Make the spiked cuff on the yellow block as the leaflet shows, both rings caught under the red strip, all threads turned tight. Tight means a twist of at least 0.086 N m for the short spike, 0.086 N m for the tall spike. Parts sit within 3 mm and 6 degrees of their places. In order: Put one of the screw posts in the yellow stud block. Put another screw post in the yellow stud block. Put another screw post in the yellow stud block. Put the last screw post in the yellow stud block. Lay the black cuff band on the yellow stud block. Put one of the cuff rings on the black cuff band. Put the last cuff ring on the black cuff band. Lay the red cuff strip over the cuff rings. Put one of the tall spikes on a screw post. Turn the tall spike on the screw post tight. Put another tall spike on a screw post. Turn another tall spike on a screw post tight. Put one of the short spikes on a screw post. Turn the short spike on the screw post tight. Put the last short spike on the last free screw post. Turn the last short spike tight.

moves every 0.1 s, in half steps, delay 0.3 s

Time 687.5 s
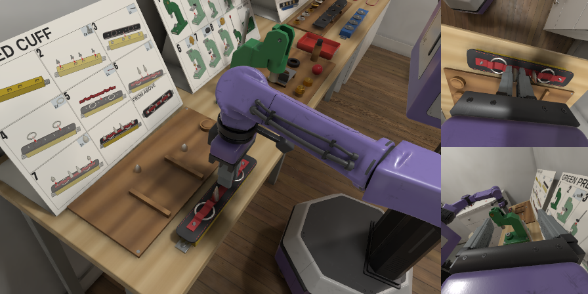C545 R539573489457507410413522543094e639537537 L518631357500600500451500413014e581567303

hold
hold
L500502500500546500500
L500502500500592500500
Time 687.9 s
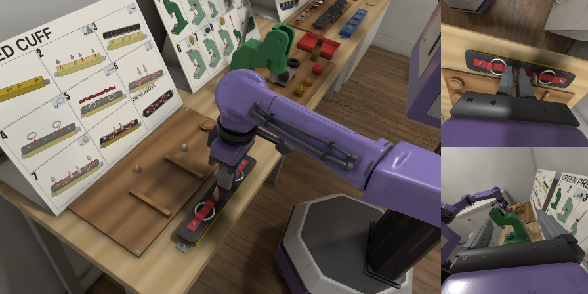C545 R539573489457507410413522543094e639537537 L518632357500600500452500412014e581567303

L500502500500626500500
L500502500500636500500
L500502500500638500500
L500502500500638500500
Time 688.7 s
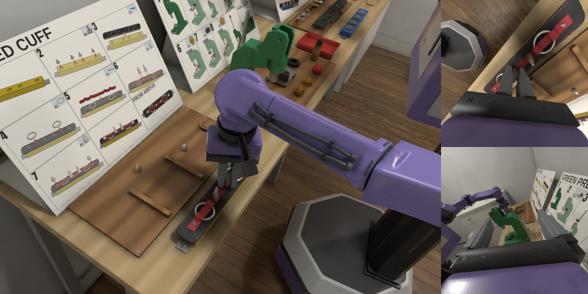C545 R539573489457507410413522543094e639537537 L518632357500600500400500510014e581567303

L502502500500638500500
L502502500500638500500
L502502500500636500500
L502502500500636498500
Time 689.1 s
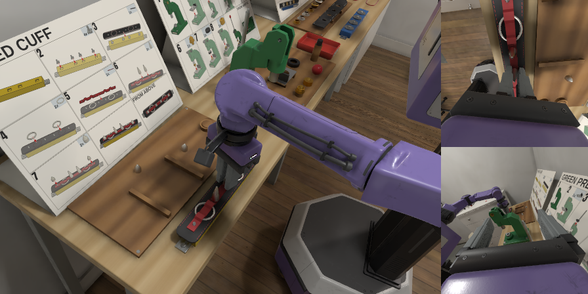C545 R539573489457507410413522543094e639537537 L518632357500600500441500581014e581567303

L502500500500636498500
L502500500500638498500
L502500500500638500500
L502500500500638500500
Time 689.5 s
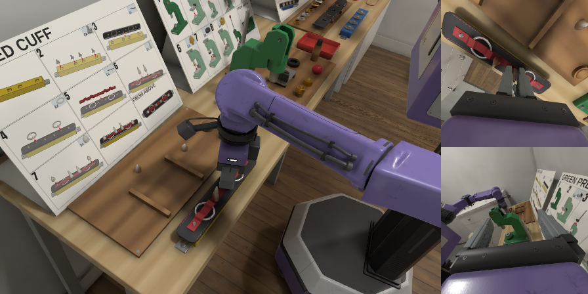C545 R539573489457507410413522543094e639537537 L518632357500600500521500598014e581567303

L502500500500636500500
L500500500500636498500
L500500500500638498500
L502500500500638498500
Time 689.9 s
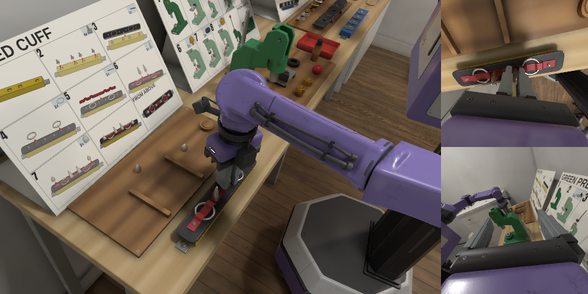C545 R539573489457507410413522543094e639537537 L518632357499600500587501550014e581567303

L502500500500638500500
L502500498500636500500
L502500498500636498500
L502500500500638498500
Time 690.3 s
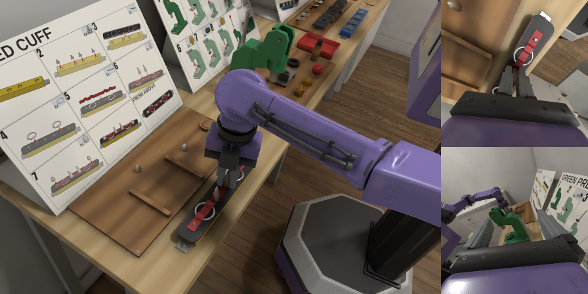C545 R538573489457507410413522543094e639537537 L518632357500600500595500469014e581567303

L500500500498638500500
L500500500500630500500
L500500500500590500500
L500500500500546500500
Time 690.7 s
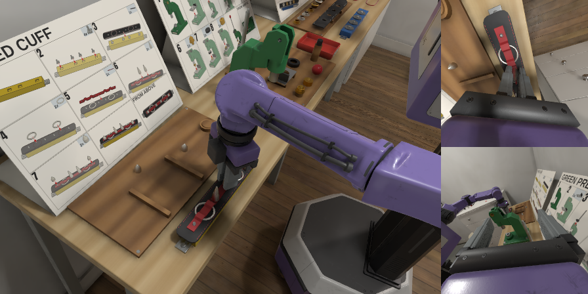C545 R539573489457507410413522543094e639537537 L518632357500600500540500408014e581567303

hold
hold
hold
L500500500500500500510
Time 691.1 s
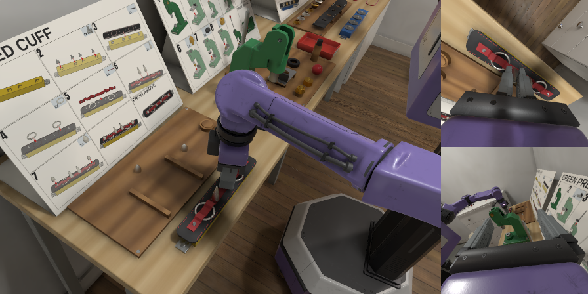C545 R539573489457507410413522543094e639537537 L518632357500600500491500400014e581567303

L500500500500500500508
hold
hold
L500500500500492500500
L500500500500454500500
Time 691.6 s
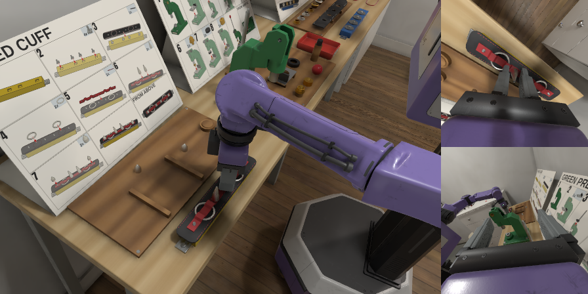C545 R539573489457507410413522543094e639537537 L518632357500600500491500400022e581567303

L500500500500408500500
L500500500500376500500
L500500500500366500500
L502500500500364500500
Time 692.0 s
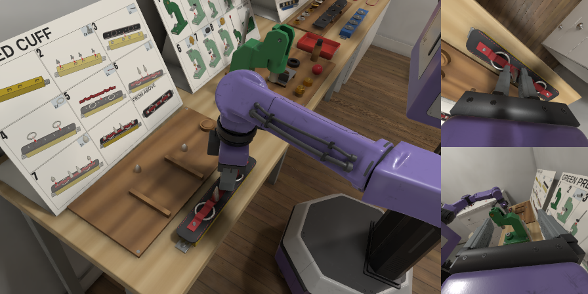C545 R539573489457507410413522543094e639537537 L518632357500600500494500400022e581567303

L502500500500362500500
L502500500500362500500
L500500500500362500500
L500500500500362500500
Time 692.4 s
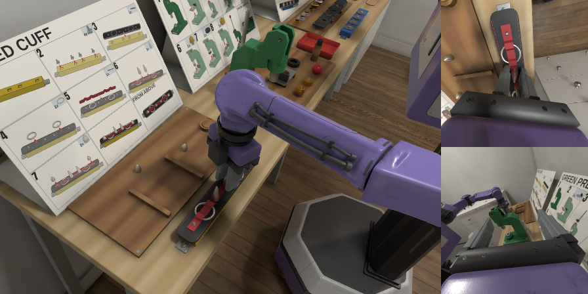C545 R539573489457507410413522543094e639537537 L518632357500600500561500421022e581567303

L500500500500362500500
L500500500500362500500
L500498500500364500500
L500498500500364500500
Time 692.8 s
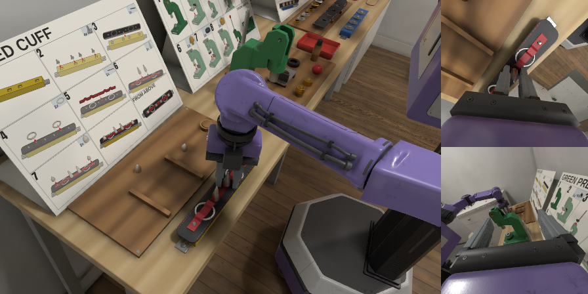C545 R539573489457507410413522543094e639537537 L518632357500600500600500504022e580567303

L500500500500362500500
L500500500500362500500
L500500500500362500500
L500500500500362500500
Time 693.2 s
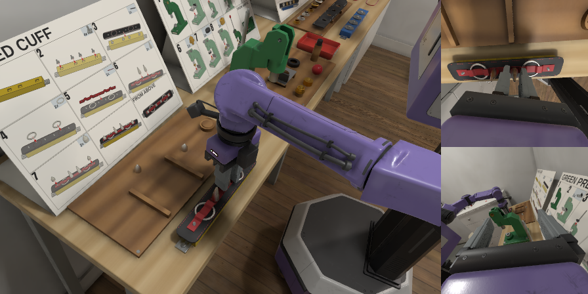C545 R539573489457507410413522543094e639537537 L518632357500600500564500577022e580567303

L500500500500362500500
L500500500498364500500
L500500500498364500500
L500500500498362500500
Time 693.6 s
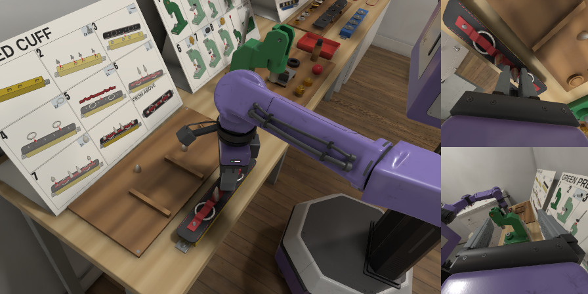C545 R539573489457507410413522543094e639537537 L518632357500600500496500600022e581567303

L500500500500362500500
L500498500500362500500
L500498500500364500500
L500500500500362500500
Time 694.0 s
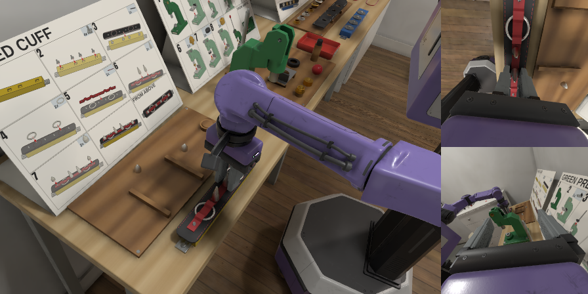C545 R539573489457507410413522543094e639537537 L518632357500600500423500564022e580567303

L500500500500362500500
L500500500500362500500
L500500500500370500500
L500500500500410500500
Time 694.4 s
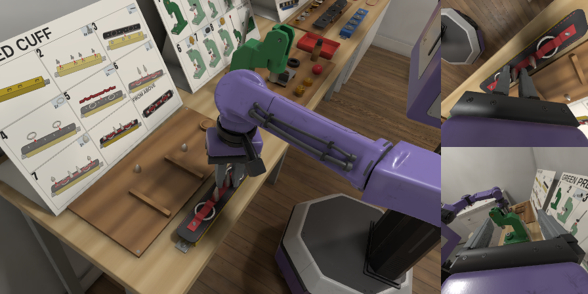C545 R539573489457507410413522543094e639537537 L518632357500600500403500474022e581567303

L500500500500454500478
hold
hold
hold
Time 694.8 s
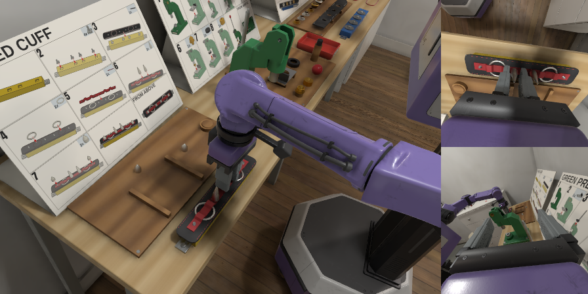C545 R539573489457507410413522543094e639537537 L518632357500600500448500415022e581567303

hold
hold
L502500500500546500500
L502500500500594500500
L502500500500626500500
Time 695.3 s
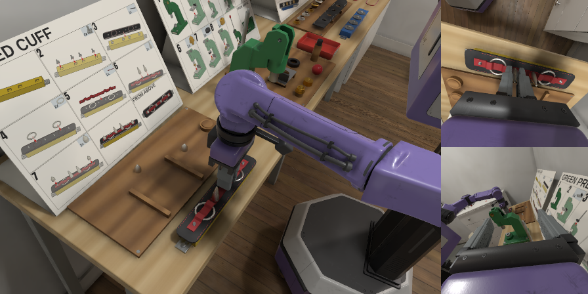C545 R539573489457507410413522543094e639537537 L518632357500600500453500412014e581567303

L500500500500634500500
L500500500500636500500
L500500500500636500500
L502500500500636500500
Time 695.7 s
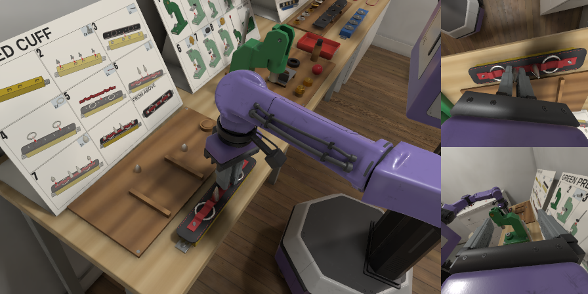C545 R539573489457507410413522543094e639537537 L518632357500600500415500448014e581567303

L502500500500636500500
L502500500500638500500
L502500500500638500500
L502500500500636500500
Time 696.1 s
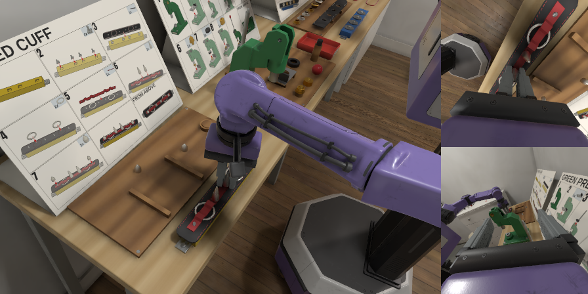C545 R539573489457507410413522543094e639537537 L517632357500600500404500528014e581567303

L502500500500636500500
L502500500500636500500
L502500500500636500500
L502500500500636500500
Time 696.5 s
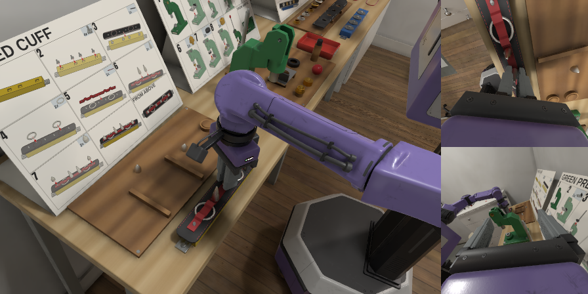C545 R539573489457507410413522543094e639537537 L518632357500600500457500590014e581567303

L500500500500636500500
L500500500500638500500
L500500500500638500500
L500500500500636500500
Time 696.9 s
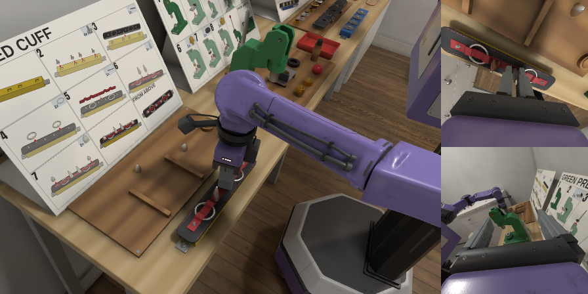C545 R538573489457507410413522543094e639537537 L518632357500600500538500593014e581567303

L502500500500636500500
L502500500500636500500
L502500498500636500500
L502500500500636500500
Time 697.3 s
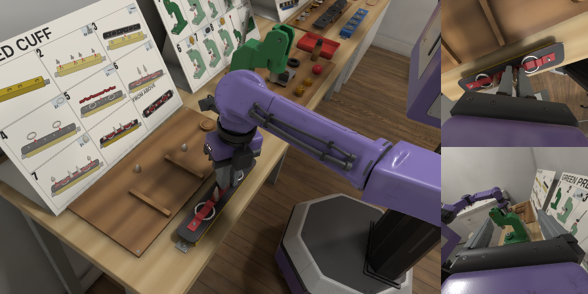C545 R539573489457507410413522543094e639537537 L518632357500600500594500534014e580567303

L500500500500636498500
L500500500500638498500
L500500500500638498500
L502500500500636500500
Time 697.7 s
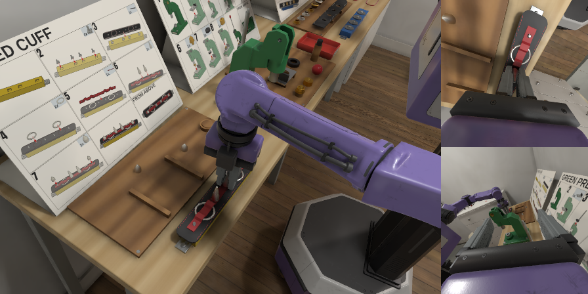C545 R539573489457507410413522543094e639537537 L518632357499600500588501453014e581567303

L502500500500628500500
L502500500500590500500
L500500500500546500500
hold
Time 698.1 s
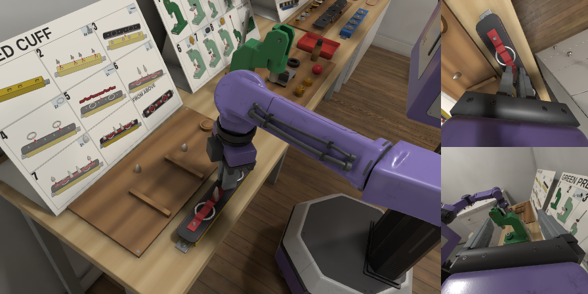C545 R539573489457507410413522543094e639537537 L518632357500600500525500403014e580567303

hold
hold
L500500500500500500510
L500500500500500500508
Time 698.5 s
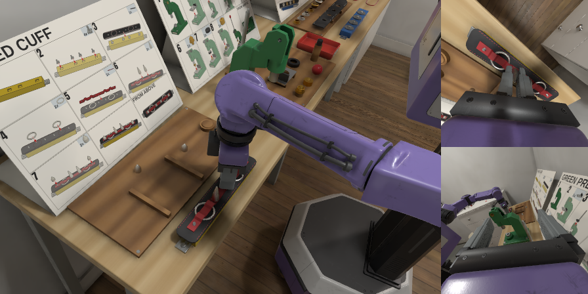C545 R539573489457507410413522543094e639537537 L518633357500600500495500400014e581567303

hold
hold
L500498500500492500500
L502498500500454500500
L500498500500410500500
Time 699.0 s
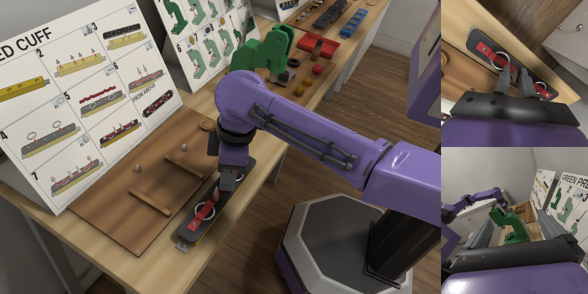C545 R539573489457507410413522543094e639537537 L518633357500600500495500400022e581567303

L500498500500378500500
L500498500500366500500
L500500500500364500500
L500500500500364500500
